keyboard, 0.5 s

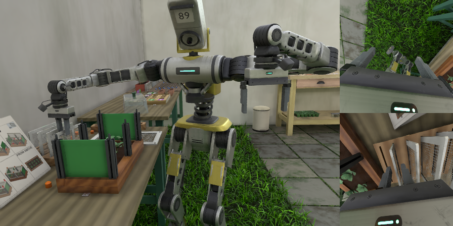R -501 316 1037, -1 100 0, -96 -1 28, 26. L 277 165 698, 0 100 0, -100 0 -2, 110. Base. Camera 457, -1 23 97, 100 5 0

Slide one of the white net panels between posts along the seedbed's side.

R> f6 x26
